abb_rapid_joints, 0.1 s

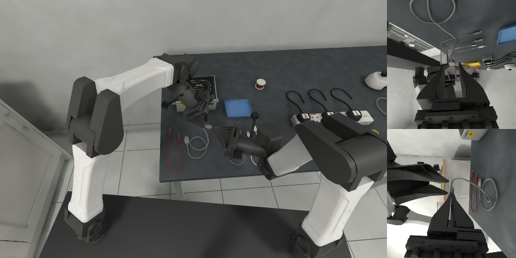R joints 22 24 151 -72 37 -97, 407 -43 123, 25 96 -13, -7 -11 -99, 1. L joints 28 36 71 61 44 -72, 419 3 136, -22 -69 -69, 96 -27 -3, 30. Camera 24 6 693, 55 4 -84, 8 -100 0
T_ROB_R: MoveAbsJ [21.9,24.0,150.7,-72.3,37.0,-97.5], vmax, fine, tool0;
T_ROB_R: g_MoveTo 1.2;
T_ROB_L: MoveAbsJ [28.1,35.9,71.5,61.4,44.4,-72.1], vmax, fine, tool0;
T_ROB_L: g_MoveTo 29.8;

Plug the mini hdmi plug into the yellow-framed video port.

T_ROB_R: g_MoveTo 0.0;
T_ROB_L: MoveAbsJ [29.1,35.9,72.5,58.9,45.0,-69.1], vmax, fine, tool0;
